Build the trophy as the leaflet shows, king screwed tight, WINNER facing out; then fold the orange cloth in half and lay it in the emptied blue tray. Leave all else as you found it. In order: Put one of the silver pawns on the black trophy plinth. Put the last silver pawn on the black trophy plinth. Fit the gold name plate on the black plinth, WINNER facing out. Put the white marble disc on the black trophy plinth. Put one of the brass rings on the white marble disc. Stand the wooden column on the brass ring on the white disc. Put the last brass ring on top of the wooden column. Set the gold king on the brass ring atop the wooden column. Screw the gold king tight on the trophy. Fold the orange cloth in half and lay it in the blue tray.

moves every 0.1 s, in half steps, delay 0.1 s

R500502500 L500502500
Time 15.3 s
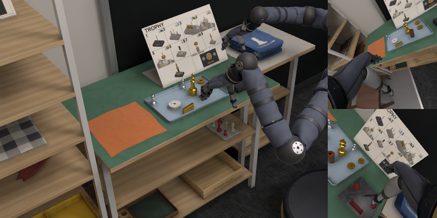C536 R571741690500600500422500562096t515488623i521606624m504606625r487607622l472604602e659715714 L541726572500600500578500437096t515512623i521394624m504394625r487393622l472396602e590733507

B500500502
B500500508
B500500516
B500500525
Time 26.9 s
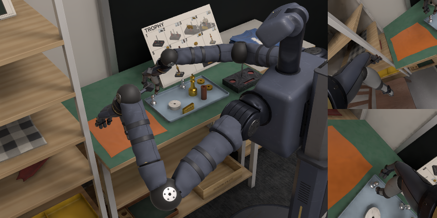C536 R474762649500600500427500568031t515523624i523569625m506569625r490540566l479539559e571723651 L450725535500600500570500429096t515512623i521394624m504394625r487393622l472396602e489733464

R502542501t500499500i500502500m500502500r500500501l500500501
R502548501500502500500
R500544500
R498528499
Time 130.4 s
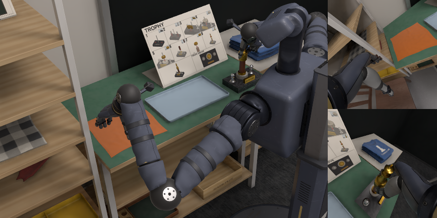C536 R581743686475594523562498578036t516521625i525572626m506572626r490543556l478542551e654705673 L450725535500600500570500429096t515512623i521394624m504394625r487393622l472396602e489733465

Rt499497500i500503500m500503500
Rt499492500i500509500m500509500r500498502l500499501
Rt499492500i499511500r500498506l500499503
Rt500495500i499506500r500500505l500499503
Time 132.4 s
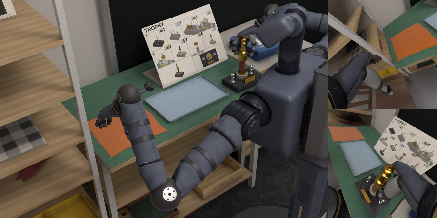C536 R581744687490594468404499527054t515512625i524581626m506581625r490540566l479539559e680708660 L450725535500600500570500429096t515512623i521394624m504394625r487393622l472396602e489733465

R492504501502400501500
R492508497500400500500
R494506495500400500500
R494506495500422500500
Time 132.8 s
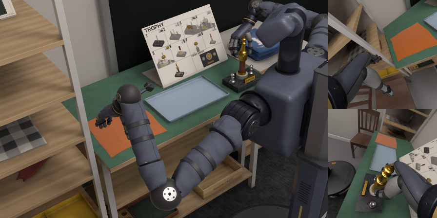C536 R580744687514594470411499455054t515512625i524581626m506581625r490540566l479539559e662706671 L450725535500600500570500429096t515512623i521394624m504394625r487393622l472396602e489733464

R495506496498462499500
hold
hold
hold
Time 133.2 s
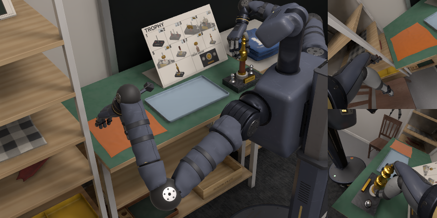C536 R580743687521594473425498434054t515512625i524581626m506581625r490540566l479539559e650707675 L450725535500600500570500429096t515512623i521394624m504394625r487393622l472396602e489733464

Rt500505500i500495500m500495500
hold
Rt500505500i500495500m500495500
R500506500t500504500i500494500m500495500
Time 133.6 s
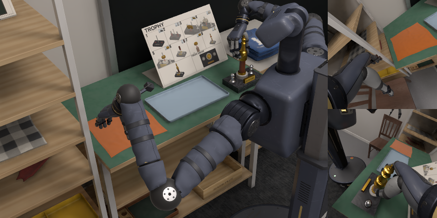C536 R580743687521594473425498434046t515516625i524577626m506577625r490540566l479539559e650707675 L450725535500600500570500429096t515512623i521394624m504394625r487393622l472396602e489733464

Rt500504500i500494500m500495500
Rt500504500i500494500m500495500
Rt500504500i500494500m500495500
Rt499500500i500498500m500499500
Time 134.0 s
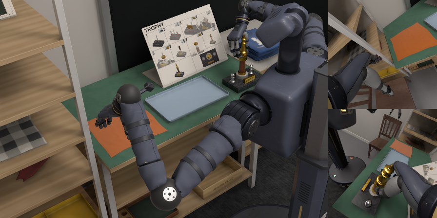C536 R580744687521594473425498434037t515520625i524571626m506572625r490540566l479539559e650707675 L450725535500600500570500429096t515512623i521394624m504394625r487393622l472396602e489733464

Rt501513497i499493498m500495498r500500499l500500499
Rt502527493i498487496m499489496r500500497l500500497
Rt503536487i497482494m499484493
Rt503534488m499484494r500500497l501501497
Rt503534488i498480494m500483494r500500497l501501498
Ri498480494l501501498
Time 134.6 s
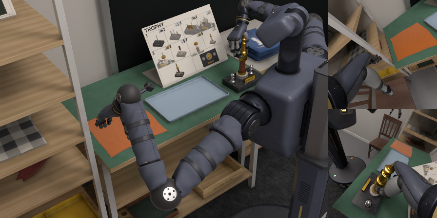C536 R580744687521594473425498434033t515523624i524570625m505571624r490540563l479539556e650707675 L450725535500600500570500429096t515512623i521394624m504394625r487393622l472396602e489733464

Rr500500497l500500498
hold
R498504499500498500500r500501497l500500498
hold
hold
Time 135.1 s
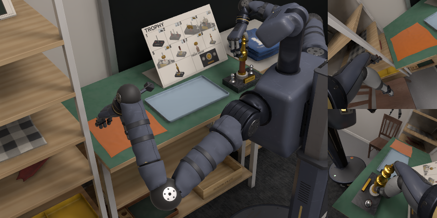C536 R580744687522594474425499434032t515522624i524569625m506570625r490540559l479540553e650707675 L450725535500600500570500429096t515512623i521394624m504394625r487393622l472396602e489733464

R502506501500542500500r500501498l500501499e547492485
R503506502502582501500
R506506502502600501500
R507506501500600500500t504535487r500501499l500501499
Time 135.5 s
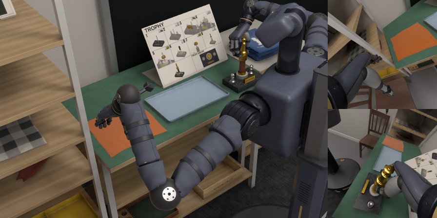C536 R580744687513594469409499458032t515522624i525569625m506570625r490542557l478541552e659706672 L450726535500600500570500429096t515512623i521394624m504394625r487393622l472396602e489733465

R507506501500600500500
R506506499502600501500
R505506496502594501500
R505506496500586503500
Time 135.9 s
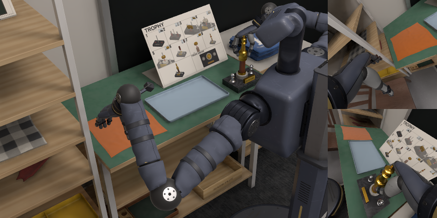C536 R581744687490594469404499530032t514522624i525569625m506570625r490542556l478542551e679707661 L450725535500600500570500429096t515512623i521394624m504394625r487393622l472396602e489733464

R504506495500580500500
R504506495500580500500
R502508494500580500500
R502508494500584500500
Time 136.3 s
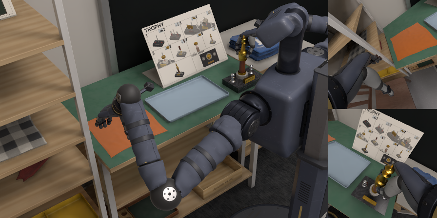C536 R581744687473594481439499579032t514523624i525569626m506570625r490542556l478542551e686707655 L450725535500600500570500429096t515512623i521394624m504394625r487393622l472396602e489733464

R502506494501590498500t506534488r499501500
R501506493501596498500e429492556
R499508492501598498500
R498508493500600500500e380486567 Le500500500
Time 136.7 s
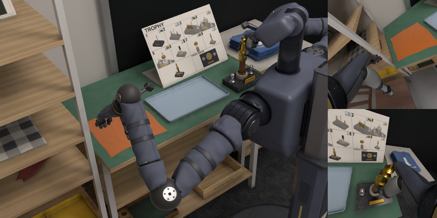C536 R581744687467594501500498600032t515523624i525570626m506570625r490543556l478542551e678707662 L450725535500600500570500429096t515512623i521394624m504394625r487393622l472396602e490733465

R496506492501598498500e371486559
R496506495501568496500
R498506496500528497500
hold
